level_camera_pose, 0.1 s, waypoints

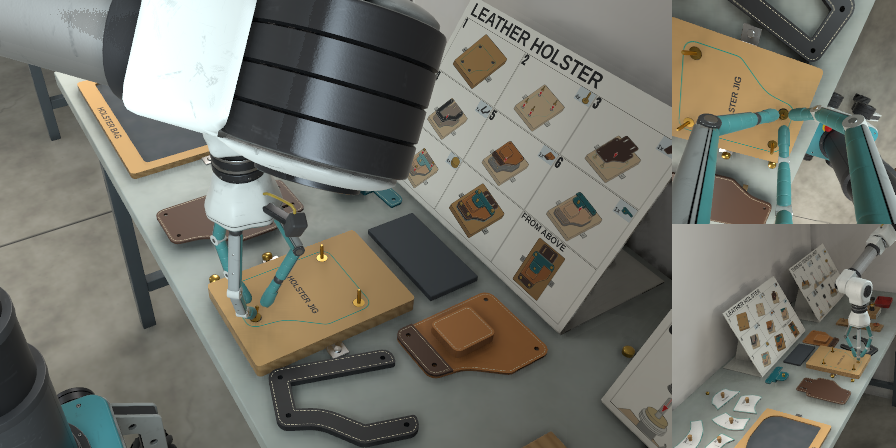R -101 653 626, 0 100 0, -95 0 -31, 14, tips 0 -14 200, 12 7 199, -12 7 200. Base. Camera 704, 0 64 76, 100 0 0
R475663406500600500405500469014t500500500i500500500m500500500 B500500500

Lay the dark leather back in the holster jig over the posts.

R475665407500600500405500469014t500501499i501500500
